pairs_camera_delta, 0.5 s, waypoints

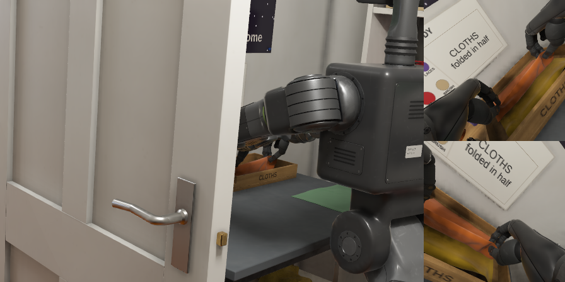R 190 56 2191, -35 83 45, -62 -56 55, 0, tips 17 44 122, 24 60 124, 5 54 125, -10 43 56, -22 42 51. L 58 75 2047, -26 82 51, 41 57 -71, 0, tips 15 -44 123, 23 -55 125, 5 -53 124, -10 -43 56, -22 -42 51. Base. Camera 537, 8 -98 -20

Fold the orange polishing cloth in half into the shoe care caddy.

R: position x=-21 y=-26 z=+17 rotation rx=+3.4 ry=-0.5 rz=+3.4 thumb thumb_x=+1 thumb_y=+16 thumb_z=-8 index index_x=-1 index_y=-6 index_z=-3 middle middle_x=+0 middle_y=-10 middle_z=-5 ring ring_x=+0 ring_y=+0 ring_z=+0 little little_x=+0 little_y=+0 little_z=+0 | L: position x=-23 y=-25 z=+18 rotation rx=+4.0 ry=+0.9 rz=+2.2 thumb thumb_x=+3 thumb_y=-16 thumb_z=-7 index index_x=-2 index_y=+10 index_z=-4 middle middle_x=+0 middle_y=+8 middle_z=-4 ring ring_x=-1 ring_y=+0 ring_z=+0 little little_x=+1 little_y=+0 little_z=+0 | base forward=+0 left=+0 turn_left=+0.0
